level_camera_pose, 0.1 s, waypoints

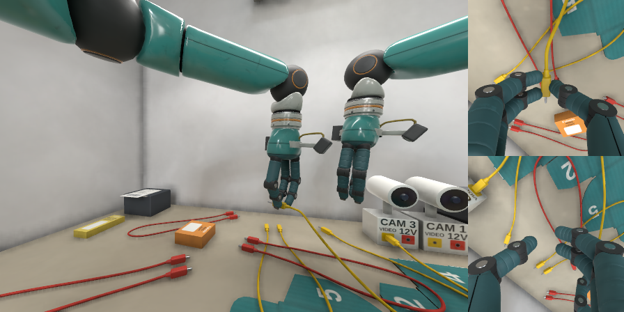R 237 72 311, -8 100 4, -70 -3 -71, 21, tips 0 -19 145, 12 18 147, -12 19 147. L 98 92 328, -5 100 6, -70 1 -72, 6, tips 0 12 145, 12 -12 146, -12 -11 146. Base. Head 7 0. Camera 1065, 0 0 100, 100 0 0
R559518328492600504430497429021t500500500i500500500m500500500 L525523332495600506430501428006t500500500i500500500m500500500 B500500500 E500500

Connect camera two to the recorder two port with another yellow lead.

R560518332492600504430497429022m500499500 L524523332495600507430502428000t500481491i500517493m500517493 B501500500 E500497
